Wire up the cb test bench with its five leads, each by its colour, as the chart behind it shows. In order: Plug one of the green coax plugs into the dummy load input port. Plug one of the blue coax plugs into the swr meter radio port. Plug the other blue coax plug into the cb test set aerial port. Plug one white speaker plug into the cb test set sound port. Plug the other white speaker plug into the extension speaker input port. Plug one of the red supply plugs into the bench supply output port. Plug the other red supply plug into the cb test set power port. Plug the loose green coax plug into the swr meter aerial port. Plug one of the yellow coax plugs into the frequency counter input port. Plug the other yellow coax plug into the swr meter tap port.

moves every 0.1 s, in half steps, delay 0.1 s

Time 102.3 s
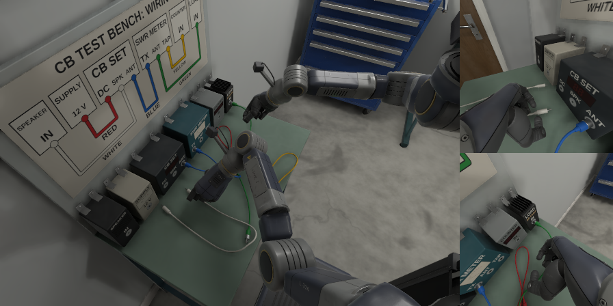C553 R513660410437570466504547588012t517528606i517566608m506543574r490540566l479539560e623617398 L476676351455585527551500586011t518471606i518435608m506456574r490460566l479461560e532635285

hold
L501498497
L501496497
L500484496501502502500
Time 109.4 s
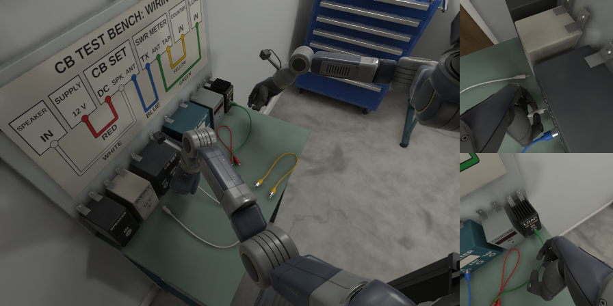C553 R520660422452569446474547584012t517528606i517566608m506543574r490540566l479539560e627609401 L464676361489581557539450578000t517464606i519444608m506455563r489458556l478458551e522629288

Lt503486492i503514491
Lt503484490i503516489
L498496501502500499500t503482488i502518487
Lt504479486i504520485
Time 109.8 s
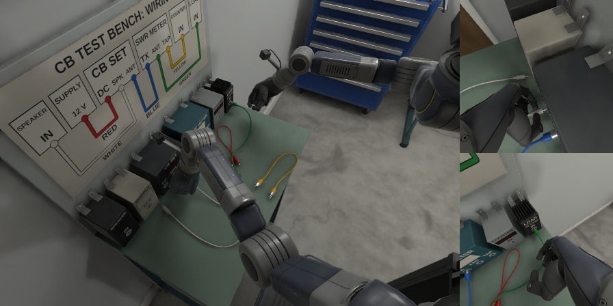C553 R520661422452569446474547584012t517528606i517566608m506543574r490540566l479539560e627609401 L464676361489581557539450578000t516464606i519444608m506455563r490457556l478458551e522628288

Lt504477484i505521483
hold
L497498499
hold
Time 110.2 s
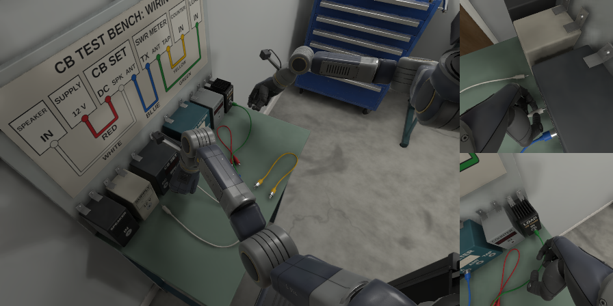C553 R520661422452569446474547584012t517528606i517566608m506543574r490540566l479539560e627609401 L464676362490581558538450577000t517463606i519444608m506455563r490457556l478458551e522628288

L494496502
L493496505
L491496505
L489494506
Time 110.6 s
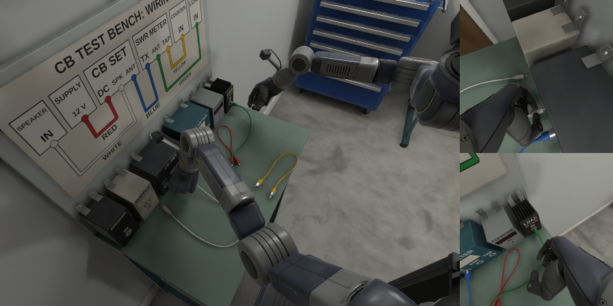C553 R520661422452569446474547584012t517528606i517566608m506543574r490540566l479539560e627609401 L463676362490581557538450578000t517463606i519444608m506455563r490457556l478458551e521627288

L488494507
L486494508t505479485
L485494510
L485496510
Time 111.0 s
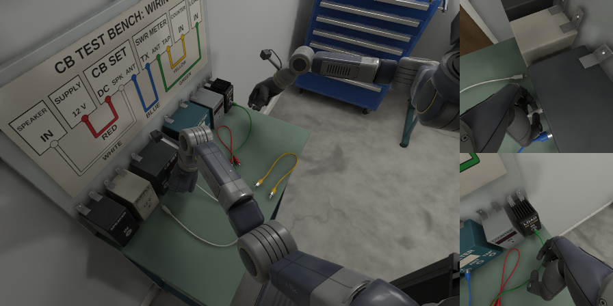C553 R521660422452569446474547584012t517528606i517566608m506543574r490540566l479539560e627609401 L462676363490581557538450578000t516463605i519444608m506455563r490457556l478458551e520626290

L486494509
L486492508
hold
hold
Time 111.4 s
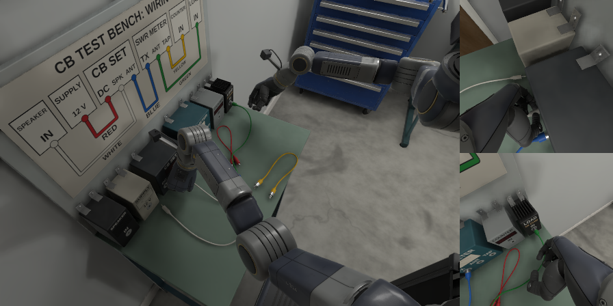C553 R521660422452569446474547584012t517528606i517566608m506543574r490540566l479539560e627609401 L462676363490582557538450578000t516463605i519444608m506455563r490457556l478458551e520625291

hold
hold
L493494503
L497496499
L500496496
